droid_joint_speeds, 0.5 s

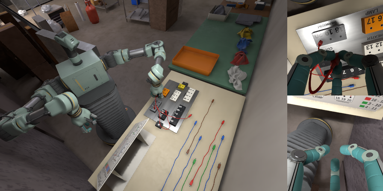R joints 114 31 -87 105 -109 124 -57, 435 -122 299, -1 0 -100, -1 -100 0, 23, tips 0 -20 147, 17 10 146, -17 9 146. L joints 105 61 -99 110 -122 117 134, 440 353 165, -4 6 -100, -58 81 7, 10, tips 0 16 146, 11 -2 143, -12 -2 143. Torso joints 339. Base. Camera 886 11 947, -53 27 -80, 57 81 -10

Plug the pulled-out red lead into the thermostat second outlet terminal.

[0.00, 0.00, 0.00, 0.00, 0.00, 0.00, 0.00, 0.84, 0.000, 0.000, 0.000, 0.000, 0.000, 0.000, 0.000, 0.000, 0.000, -0.45, 0.47, 0.29, 0.18, 0.43, -0.99, 0.10, 1.00, 0.000, 0.000, 0.000, 0.000, 0.000, 0.000, 0.000, 0.000, 0.000, 0.000, 0.000, 0.000, 0.000]
